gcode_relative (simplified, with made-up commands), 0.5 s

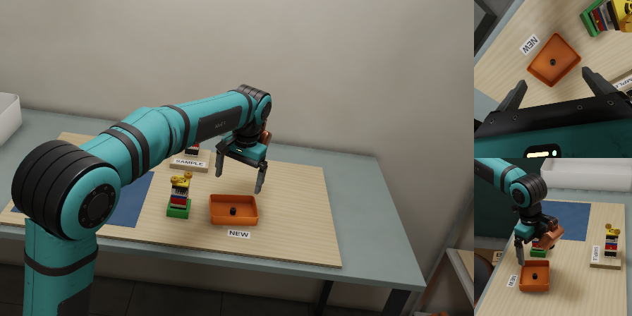R 669 -178 950, 0 0 -100, 24 97 0, 109. Camera -322 -348 1652, 83 15 -53, 26 -96 13

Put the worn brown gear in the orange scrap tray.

G91 G1 X0.2 Y-0.5 Z41.5 A0.0 B0.0 C0.0 S109.7
